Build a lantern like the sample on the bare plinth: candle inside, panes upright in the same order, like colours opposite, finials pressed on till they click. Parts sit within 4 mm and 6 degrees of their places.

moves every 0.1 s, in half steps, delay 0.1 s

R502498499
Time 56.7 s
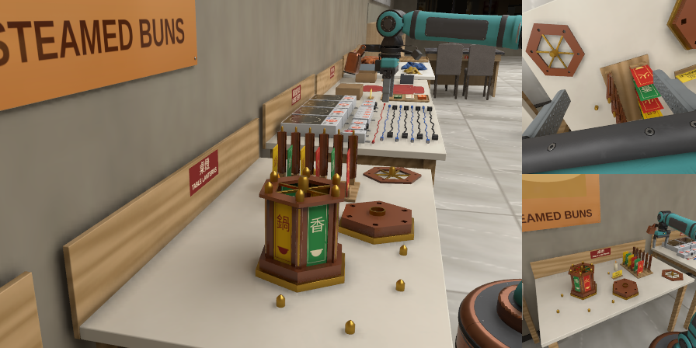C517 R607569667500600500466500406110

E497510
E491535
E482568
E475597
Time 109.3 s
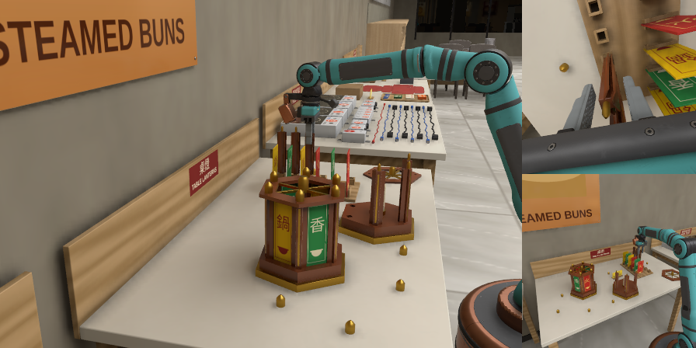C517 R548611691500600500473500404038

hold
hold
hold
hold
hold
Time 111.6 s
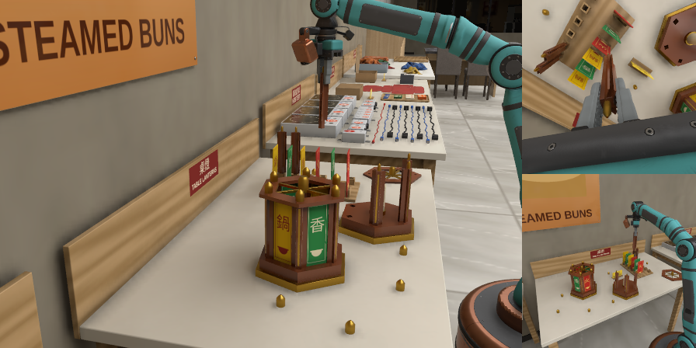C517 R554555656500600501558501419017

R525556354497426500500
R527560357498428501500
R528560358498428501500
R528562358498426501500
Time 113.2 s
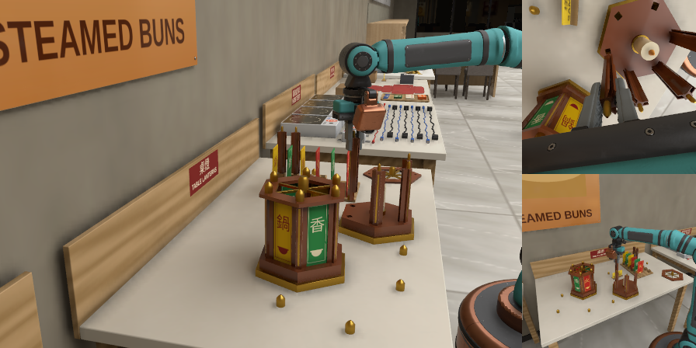C517 R566590585500600500597500524017

hold
R503496505
hold
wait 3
R501510502500502500500
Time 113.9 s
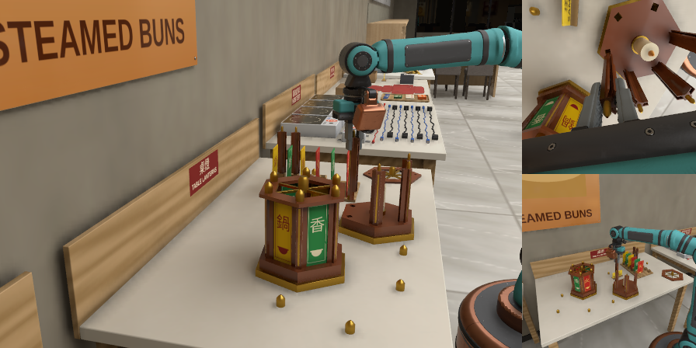C517 R566590585500600500597500524017

R501524502500504500500
R501538502
R503544503
R503540503
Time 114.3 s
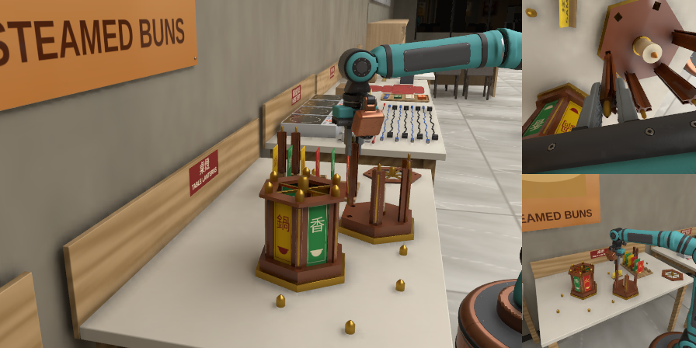C517 R566595585500600500597500522017

R503534503
R502526500
R502522500
R502518500
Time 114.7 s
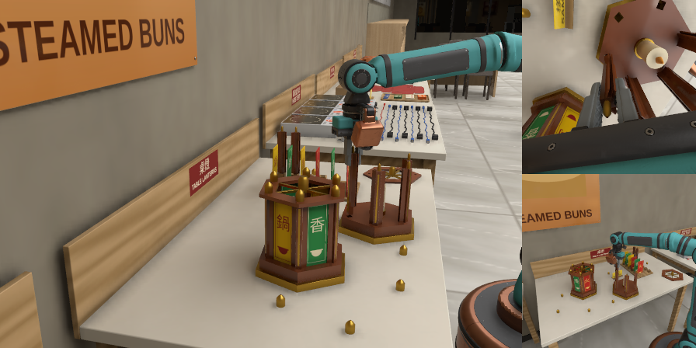C517 R566601585500600500597500522017

R502514500
R502510500
hold
hold
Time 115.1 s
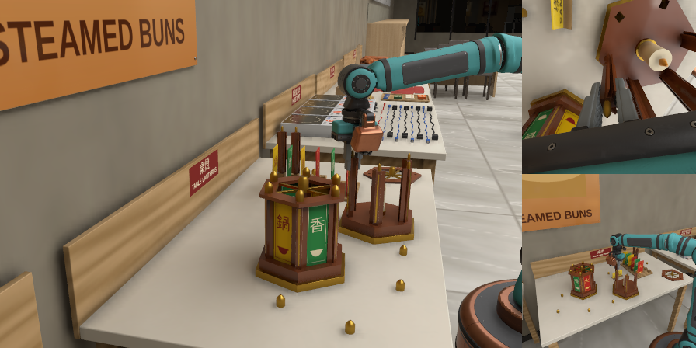C517 R566604585500600500597500522017

hold
R504508501
R504518501
R504524501
R502520502
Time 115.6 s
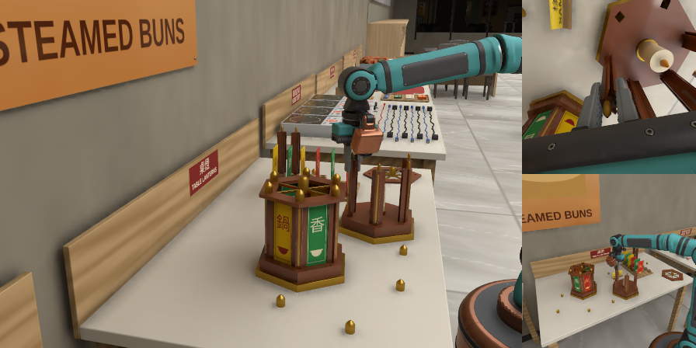C517 R566606585500600500597500522017

R502512502
R502506500500500500513
hold
hold
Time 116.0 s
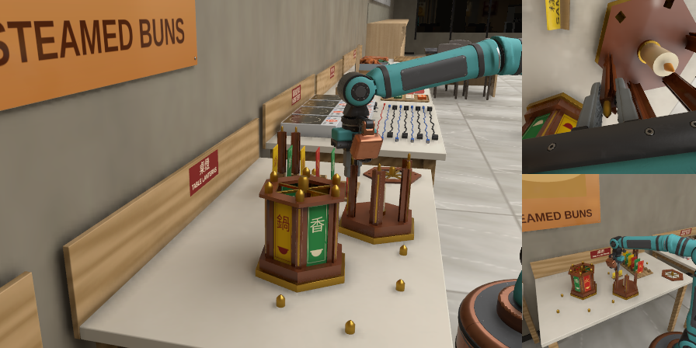C517 R566609585500600500597500522018

hold
R502492502
R502470502
R502446502
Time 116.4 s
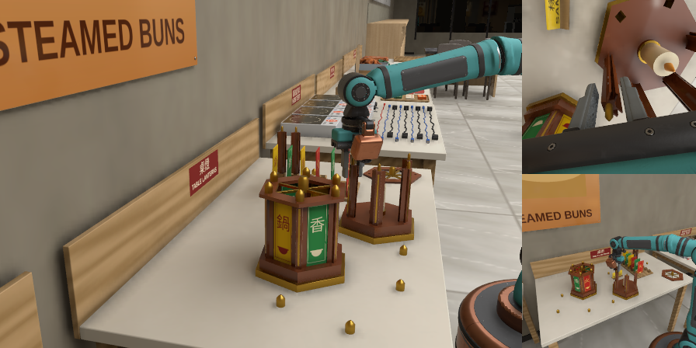C517 R566609585500600500597500522030

R504422501
R503414507500502500500
R496426526500506500500
R488446555500514500508
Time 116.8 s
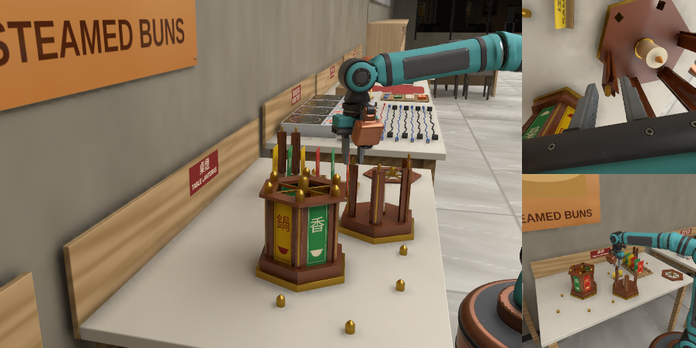C517 R566600585500600500597500522030

R477466587500534500500
R472476613500554500500
R467482631500572500500
R465484639502580500500
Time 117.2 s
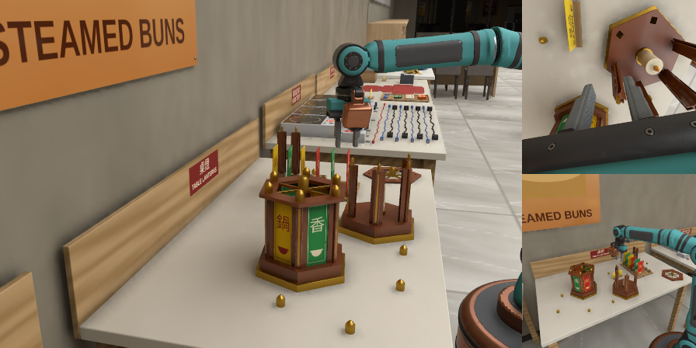C517 R562590598500600500600500505038

R465488641502582500500
R464490641502582500500
R464492642501582502500
R464494643501582502500
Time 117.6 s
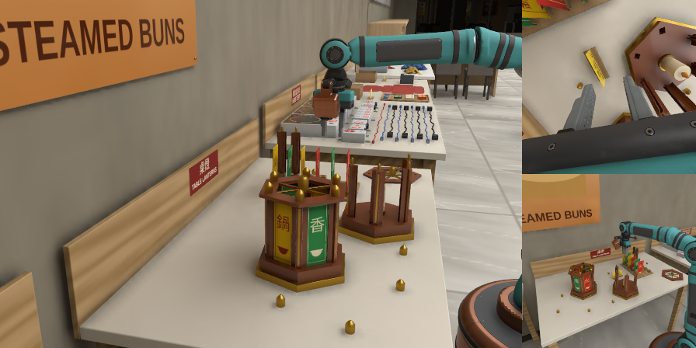C517 R556588622501600499590499457038

R463494642503584501500
R462494643503584500500
R464496641503584500500
R465498642502582501500
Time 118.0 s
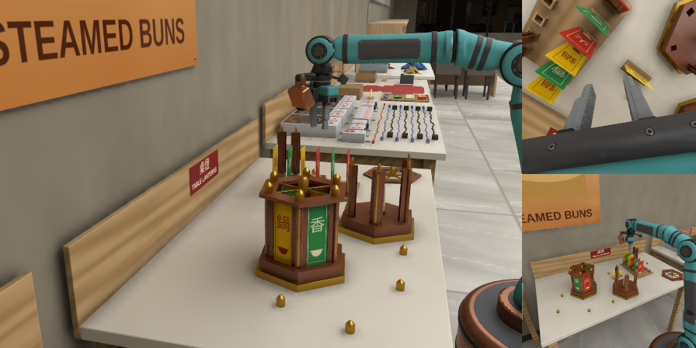C517 R549588647500600499558499419038

R463498641502582501500
R463500640502582501500
R465504632502576500500
R468508621502568500500
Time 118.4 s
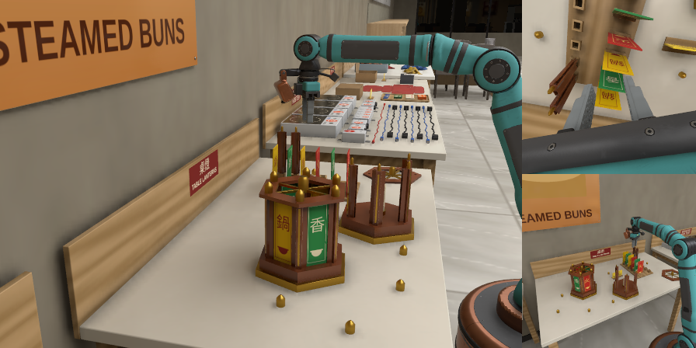C517 R542587672500600499512499401038

R472512602502552500500
R478518583500536500500
R488526553500518500500
R494530528
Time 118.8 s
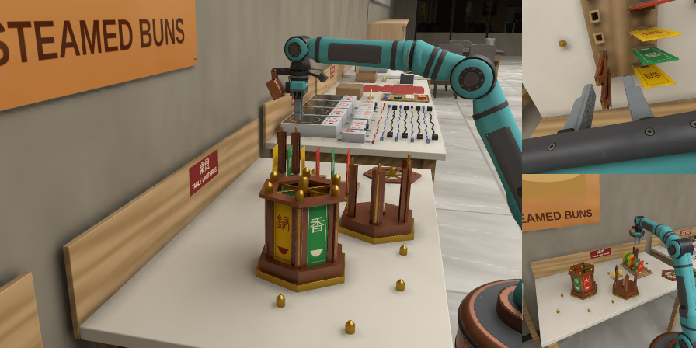C517 R537590692500600500477500403038

R500522508502502499500
hold
R501502498
hold
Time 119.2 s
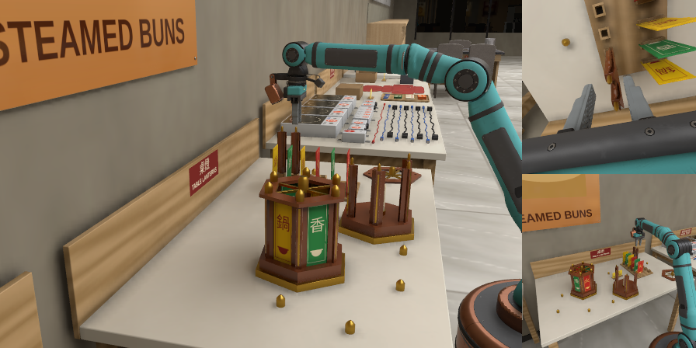C517 R536594696500600500473500404038

hold
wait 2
R501496496
hold
hold
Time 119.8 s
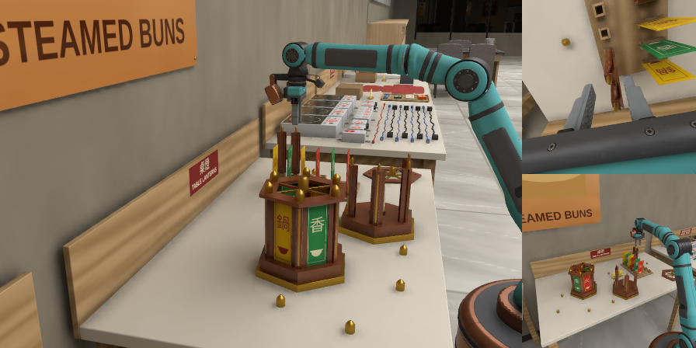C517 R536595695500600500473500404038

hold
R499512498
R499528496
R499548496
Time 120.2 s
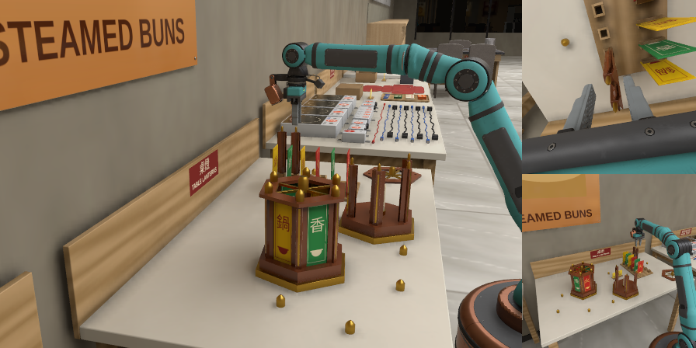C517 R536596695500600500473500404038

R499558498
R501558498
R501552498
R501540498
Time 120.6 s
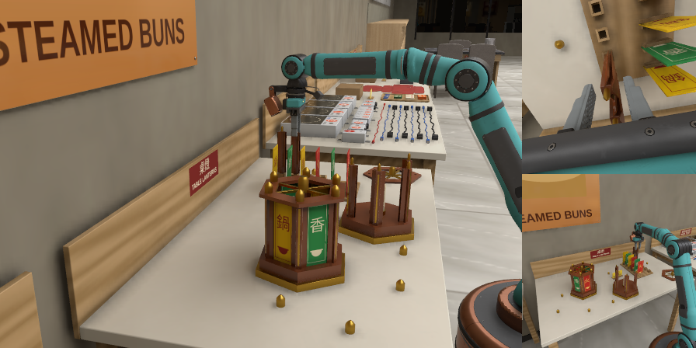C517 R535606695501600500473500404038

R501528498
R502516499
hold
hold
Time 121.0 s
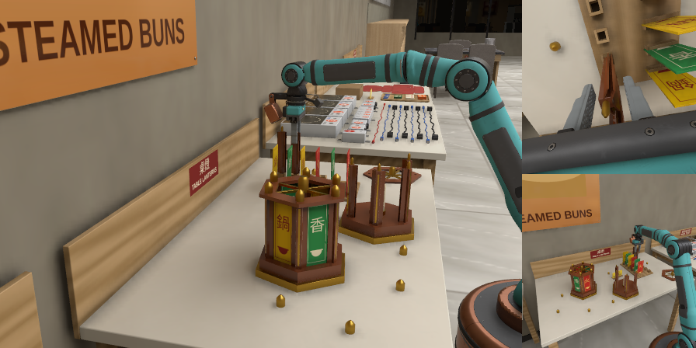C517 R535611695501600500473500404038

R501496498501502502462
hold
hold
R502498499500500500500
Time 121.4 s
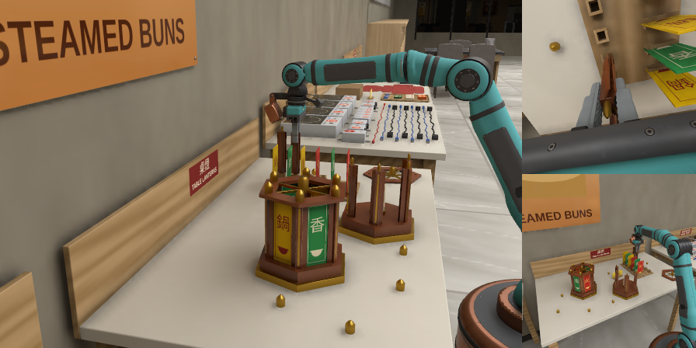C517 R535611695500600500473500404017

hold
hold
hold
R501472498
R501444498
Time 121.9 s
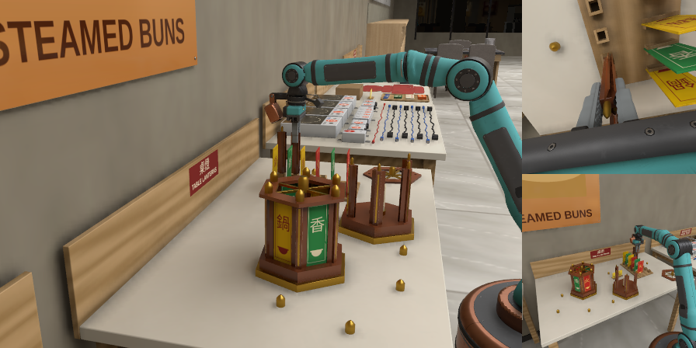C517 R535611695500600500473500404017

R501408498
R501382498
R502362493
R502352487
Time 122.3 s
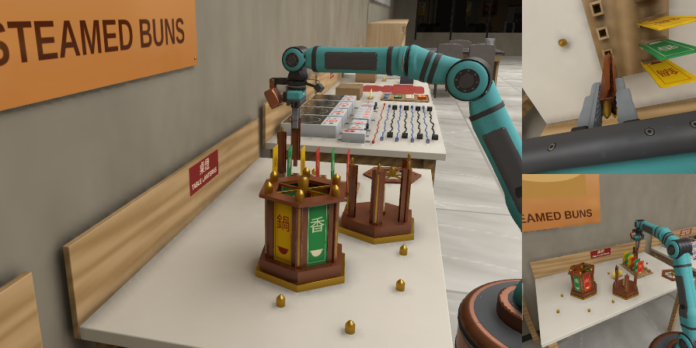C517 R535598695500600500473500404017

R507350473
R510356456
R516370433
R523390412
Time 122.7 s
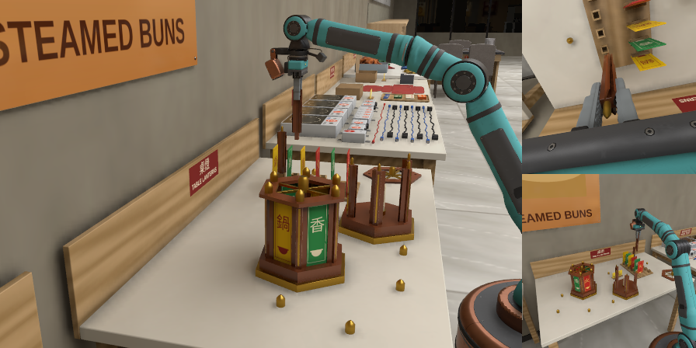C517 R536570690500600500473500404017

R533416391
R542440376
R551466365
R558488361
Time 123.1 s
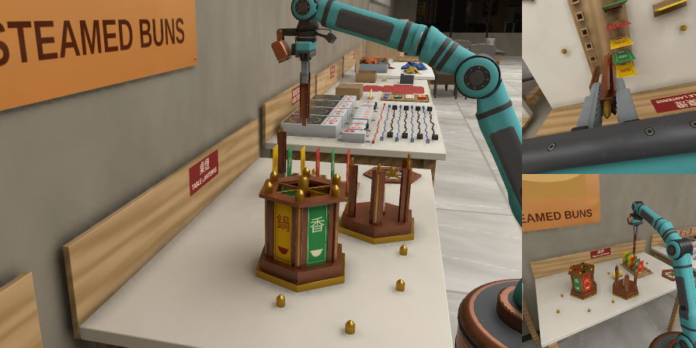C517 R542556671500600500473500404017

R569508362
R576522366
R583532375
R588540379
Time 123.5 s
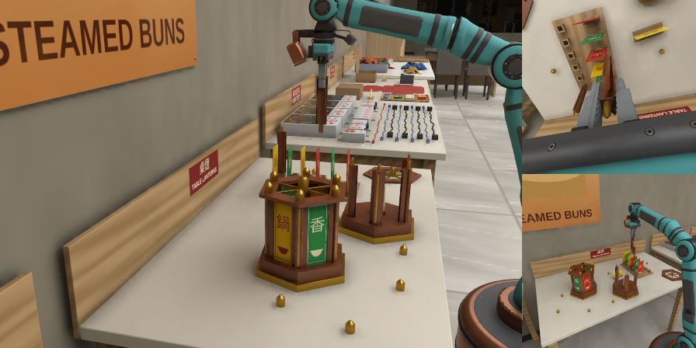C517 R552557650500600500473500404017

R594546386
R601548393
R603554400
R605560408
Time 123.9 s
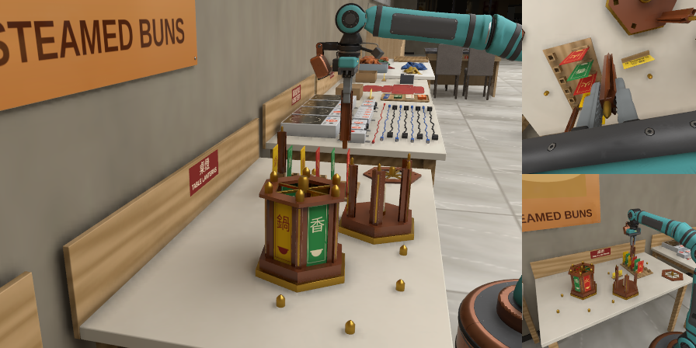C517 R570566627500600500473500404017

R599566418
R592570430
R573572450
R553570466
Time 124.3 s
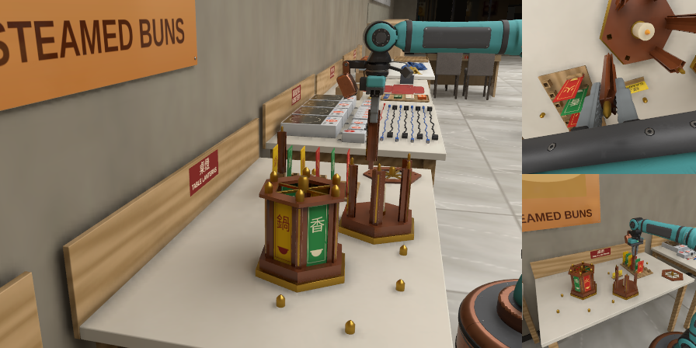C517 R587579613500600500473500404017

R530560481
R514546492
R505526496
hold
